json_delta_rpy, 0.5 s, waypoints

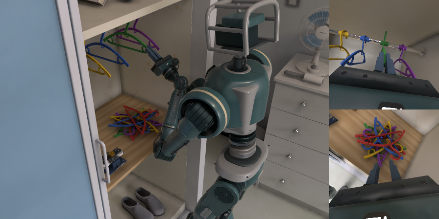R 423 -135 143, 68 25 -69, 63 -67 39, 28. L 452 -4 502, 82 0 57, -1 -100 1, 5. Base. Camera -388 1065 1084, 48 -68 -55, -82 -57 -1

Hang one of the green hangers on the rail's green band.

{"right": {"position": {"x": 4.1, "y": -7.0, "z": 0.9}, "rotation": {"roll": -0.7, "pitch": -1.3, "yaw": -0.6}}, "left": {"position": {"x": 1.5, "y": -4.4, "z": 10.6}, "rotation": {"roll": 0.4, "pitch": -0.9, "yaw": -0.6}, "grip": 0.00}, "base": {"forward": 0.0, "left": 0.1, "turn_left": 0.0}}
